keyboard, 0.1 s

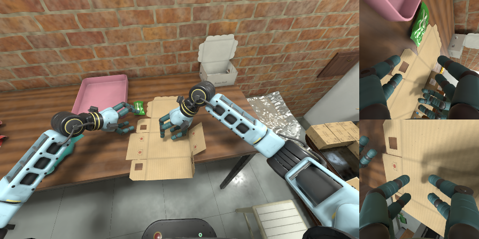R -45 497 328, -52 85 -8, 84 53 13, 30, tips 19 -23 131, 19 23 131, -19 23 131, -19 -23 131. L -198 479 387, 54 60 59, 40 -80 45, 60, tips 19 38 131, 19 -39 131, -19 -39 131, -19 38 131. Base. Head -2 52. Camera 547, 0 79 62, 100 0 0

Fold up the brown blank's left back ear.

R> x1 L> x1
